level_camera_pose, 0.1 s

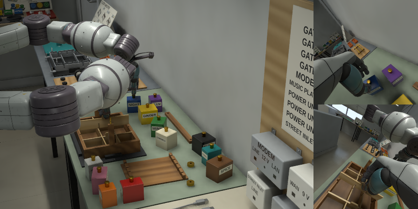R -210 730 1607, -9 99 7, -31 -9 95, 0, tips 22 49 153, 34 69 155, 10 68 155. L -118 748 1903, 1 100 1, 8 1 -100, 31, tips 21 -32 153, 34 -84 154, 9 -84 155. Base. Camera 1708, -1 40 92, 100 2 0
R447683652491599507469491595000t500500500i500500500m500500500 L471687726501600501508501400031t500500500i500500500m500500500 B500500500

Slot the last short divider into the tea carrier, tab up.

R448683652488599505468491594000t501510497i499496499m499495498 Li501500501
